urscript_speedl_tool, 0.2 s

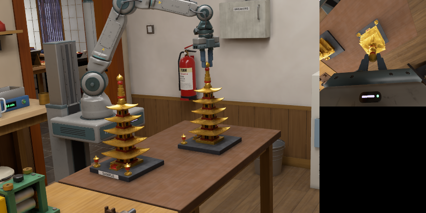R 193 257 1909, 0 100 -1, 89 0 45, 23. Base. Camera 631, -1 22 98, 100 6 0

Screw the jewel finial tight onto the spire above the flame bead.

speedl(in_tool([0.000, -0.002, 0.001, 0.01, 0.00, 1.96]), a=5)
rq_move(255)
set_base([0.000, 0.000, 0.00])
